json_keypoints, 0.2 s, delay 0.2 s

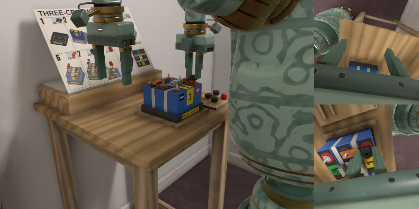R 331 -36 133, 1 0 -100, -100 5 -1, 23. L 355 255 183, -1 0 -100, 100 0 -1, 80. Base. Camera -107 615 336, 63 -69 -36, -74 -67 -2
{"right": {"points": [330.1, -36.2, 252.5, 352.1, -37.2, 132.6, 309.3, -35.2, 132.4]}, "left": {"points": [355.9, 254.9, 303.3, 404.8, 254.8, 182.9, 304.9, 255.2, 183.8]}, "base": [0.0, 0.0, 0.000]}

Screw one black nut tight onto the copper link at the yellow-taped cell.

{"right": {"points": [330.4, -36.7, 253.1, 336.5, -44.6, 133.1, 324.8, -27.8, 133.1]}, "left": {"points": [355.7, 254.9, 303.5, 404.5, 254.8, 183.1, 304.7, 255.2, 184.0]}}
